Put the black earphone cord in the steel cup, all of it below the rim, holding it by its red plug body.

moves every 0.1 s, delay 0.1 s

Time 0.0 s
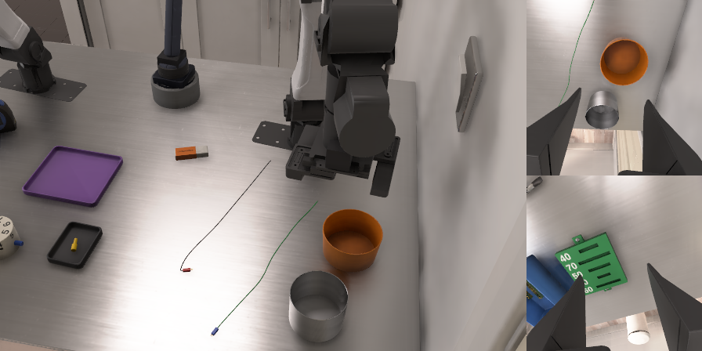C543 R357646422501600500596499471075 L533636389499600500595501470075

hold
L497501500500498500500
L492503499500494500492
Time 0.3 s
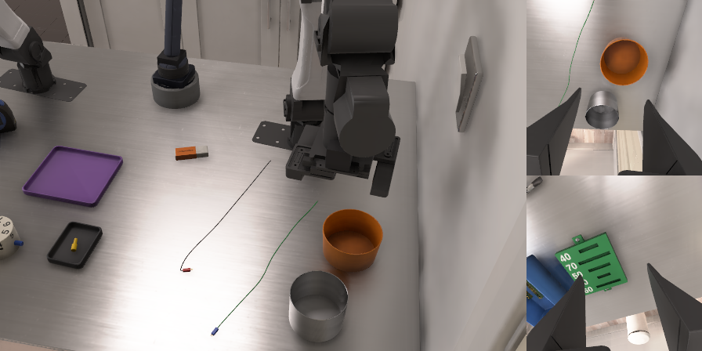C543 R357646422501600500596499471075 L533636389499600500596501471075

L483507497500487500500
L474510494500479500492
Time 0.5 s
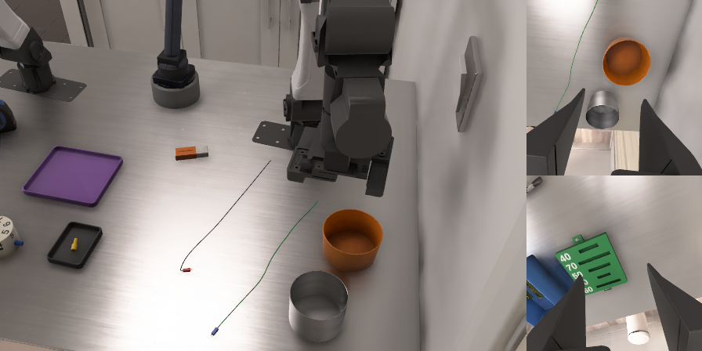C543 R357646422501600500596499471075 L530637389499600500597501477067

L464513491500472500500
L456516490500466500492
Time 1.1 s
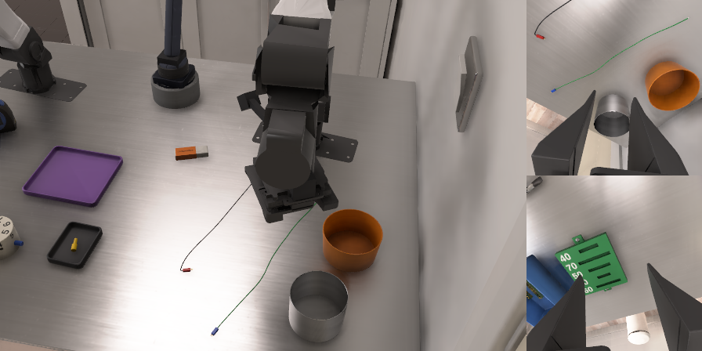C543 R357646422501600500596499471075 L508645384499600500593501536043

L452519491500462500500
L453522492500463500496
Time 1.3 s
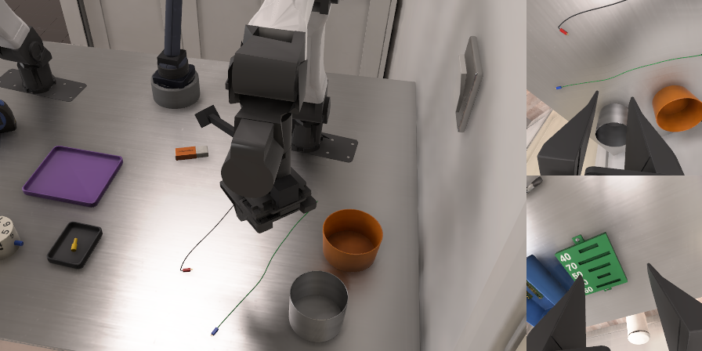C543 R357646422501600500596499471075 L496649382500600500578501562037

L456526492500464500500
L461529492500466500500
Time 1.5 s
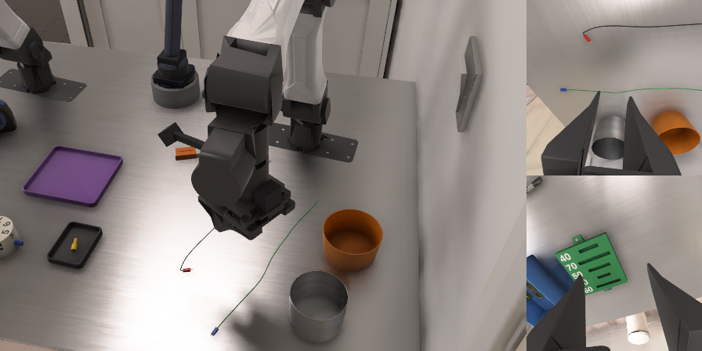C543 R357646422501600500596499471075 L488653381499600500561501579033

L468531493501470500500
L475530494501475499497
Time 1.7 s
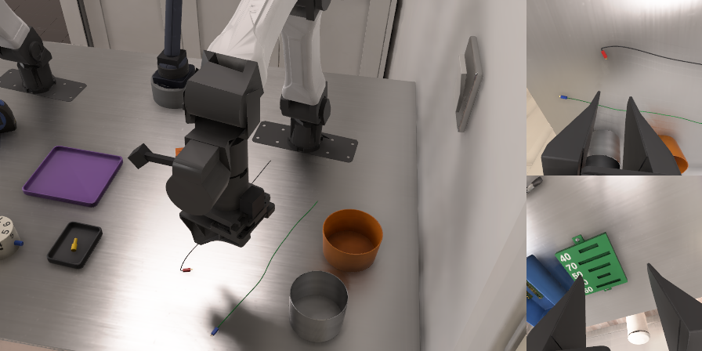C543 R357646422501600500596499471075 L481659380499600500544501590033

L481526495500481499500
L487519497500486500500
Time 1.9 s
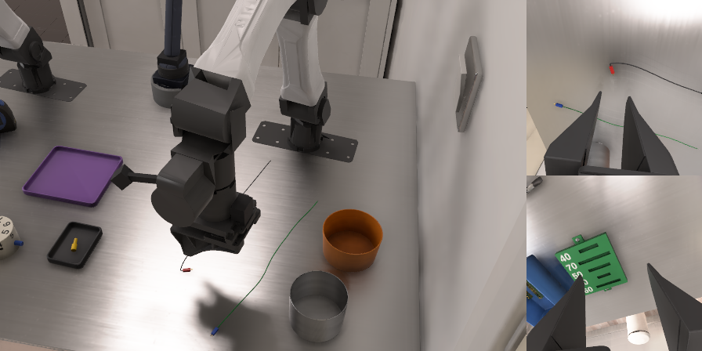C543 R357646422501600500596499471075 L477664379500600500531500595030

L492511499500492500500
hold
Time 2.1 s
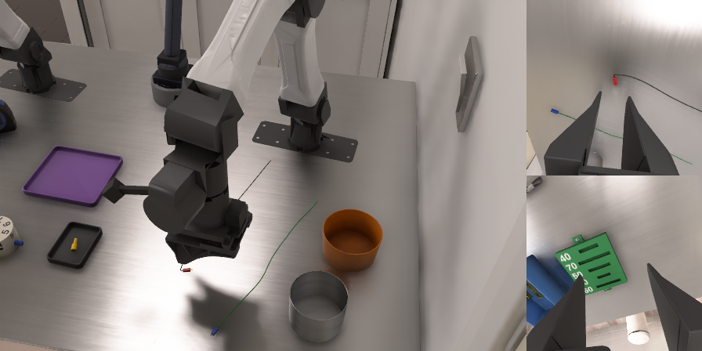C543 R357646422501600500596499471075 L476666379500600500526500596030

hold
hold
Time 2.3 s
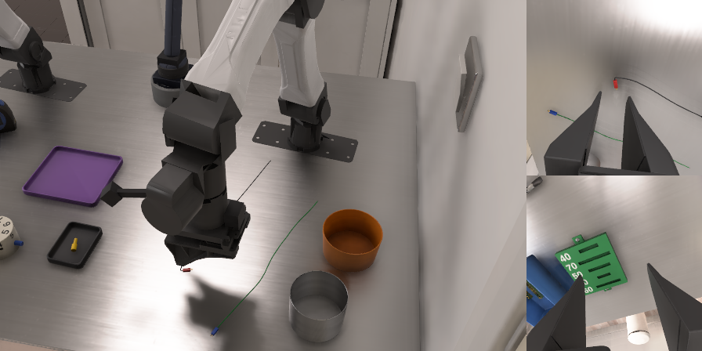C543 R357646422501600500596499471075 L476666379500600500525500597030

L500506500500499500496
L500511500500498500492
L500514501
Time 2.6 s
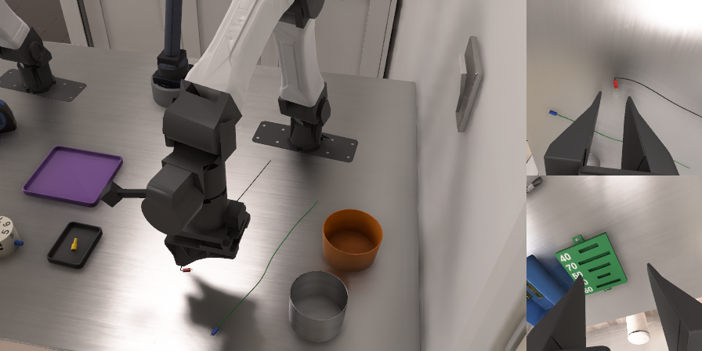C543 R357646422501600500596499471075 L476667379500600500525500597026

L500513500500498500500
L500512500500498500500
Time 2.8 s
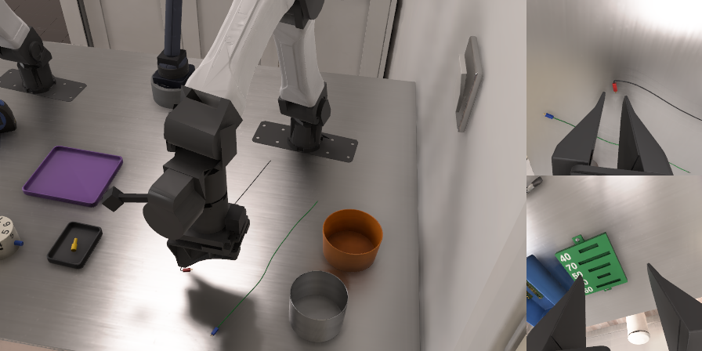C543 R357646422501600500596499471075 L476670379500600500524500597022

L499510500
L499509500
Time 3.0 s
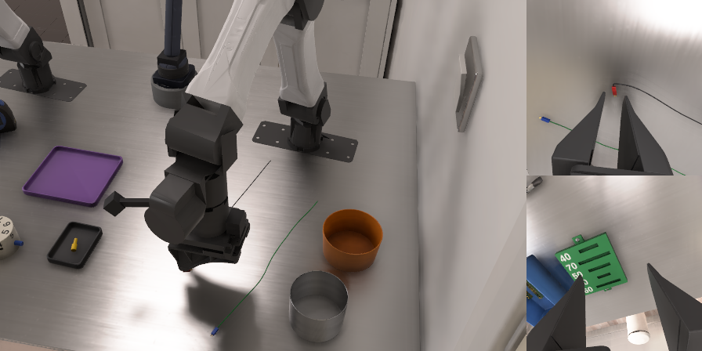C543 R357646422501600500596499471075 L476672379500600500523500597022

L500508500500500500497
L500508500500500500497
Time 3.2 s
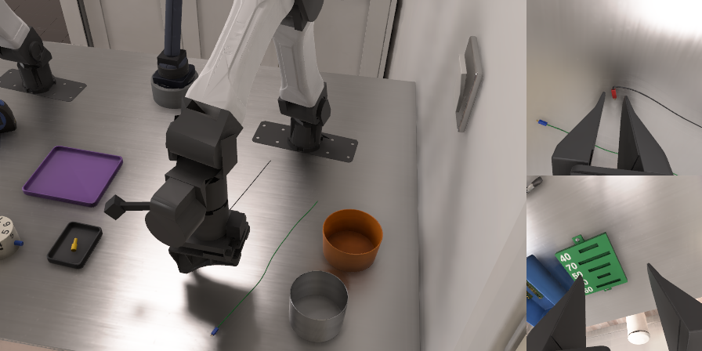C543 R357646422501600500596499471075 L476673379500600500522500597022

L499507500
hold
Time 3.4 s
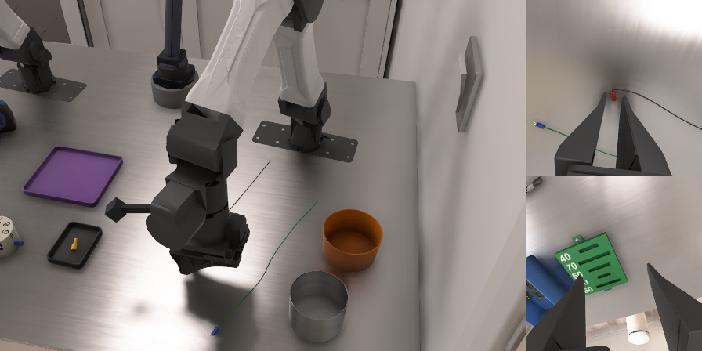C543 R357646422501600500596499471075 L476675379500600500522500597019

L500503500
hold
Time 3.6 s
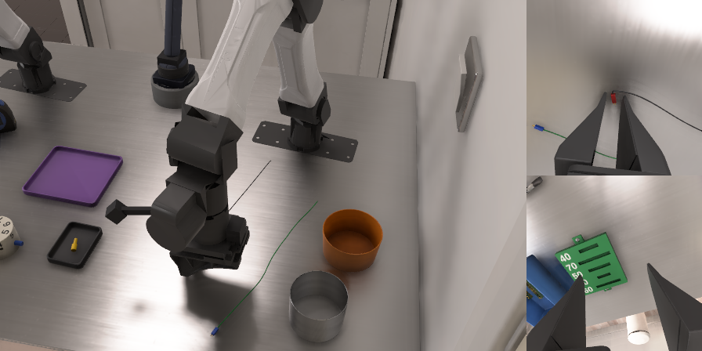C543 R357646422501600500596499471075 L476675379500600500522500597019

hold
L499501500500500500481
L499499500
L500496499498501501500
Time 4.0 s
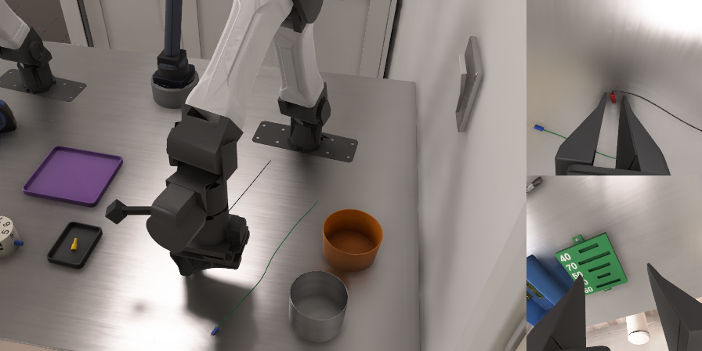C543 R357646422501600500596499471075 L476675379500600501523499597004

L500491499496503502500
L499483499494507503500
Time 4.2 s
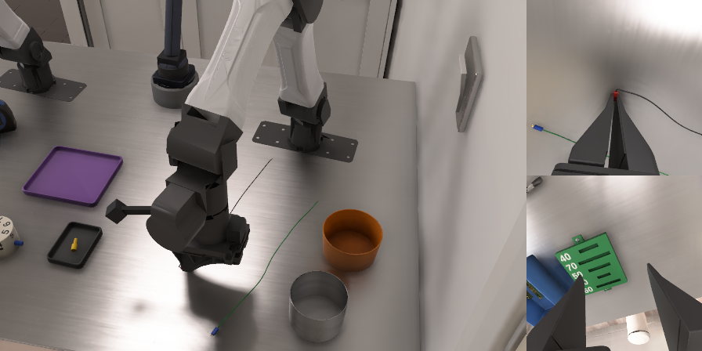C543 R357646422501600500596499471075 L476674379499600499523501597003

L500475499491510504500
L503466498488513505500
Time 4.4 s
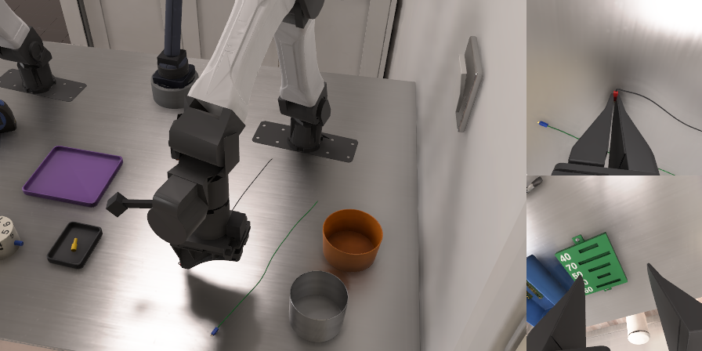C543 R357646422501600500596499471075 L476672379498600497526504596003

L508459497487514506500
L514455494485513505500
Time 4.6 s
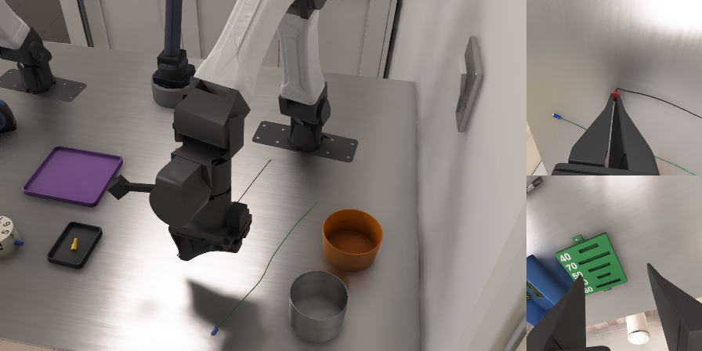C543 R357646422501600500596499471075 L476664378493599488535514593003

L521454492485511504500
L527452491484509503500
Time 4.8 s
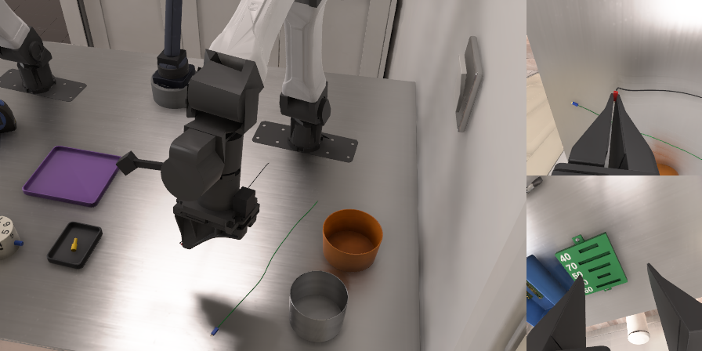C543 R357646422501600500596499471075 L478658377490598481540522589003

L532451490484507502500
L537453489483505500500
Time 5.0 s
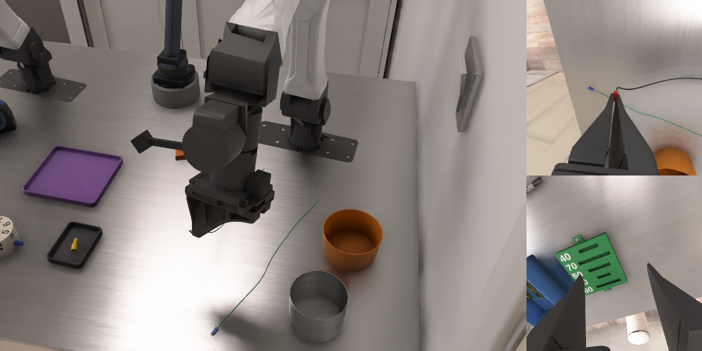C543 R357646422501600500596499471075 L485647375486594469546534582003

L541456487483503499500
L543457486484502497500
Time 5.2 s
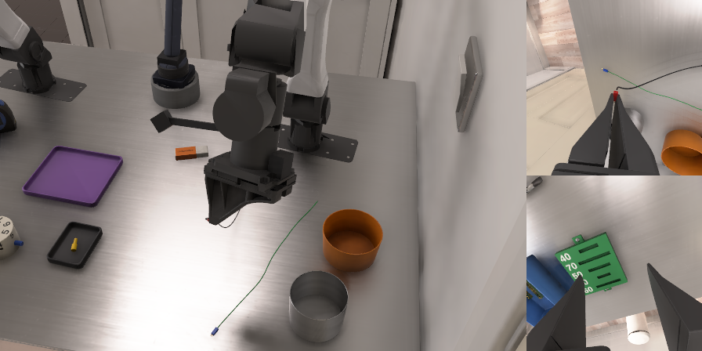C543 R357646422501600500596499471075 L492638372485590459548543577003

L543456484483501496500
L542457484483501495500
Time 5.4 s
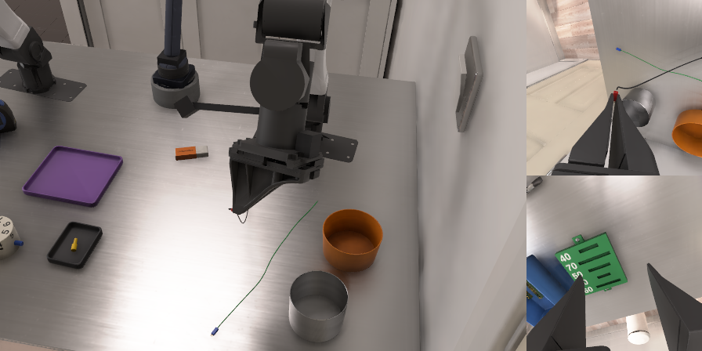C543 R357646422501600500596499471075 L500630369486585450549550571003

L541459484483501493500
L538461484483502491500
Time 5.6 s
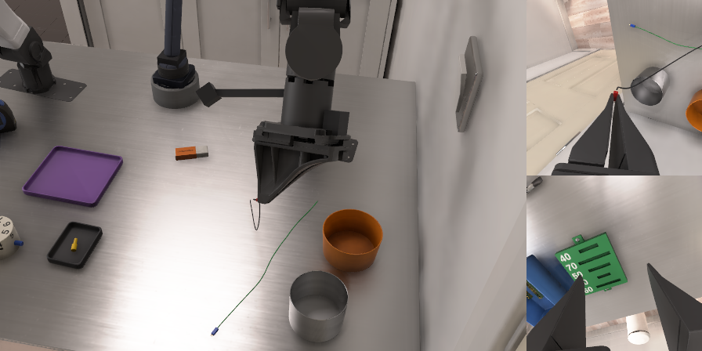C543 R357646422501600500596499471075 L506624367489581443550554567003

L534464485483503490500
L528468488483505489500
